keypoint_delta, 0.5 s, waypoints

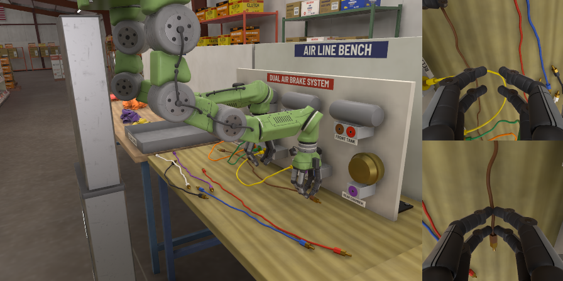R 304 495 1009, 0 100 -1, 92 0 40, 0, tips 19 -6 147, 18 8 148, -18 9 148, -18 -8 148. L 164 420 1132, 0 100 0, -98 0 -20, 18, tips 19 17 147, 18 -17 147, -18 -17 147, -18 17 147. Base. Camera 1360, -1 28 96, 100 4 0

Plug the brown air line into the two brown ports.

R500431325499500502501500497t500519489i500473484m500471484r500528484 L527499487496501499505501501t500500499i500500499m500500500r500501500 B500500500
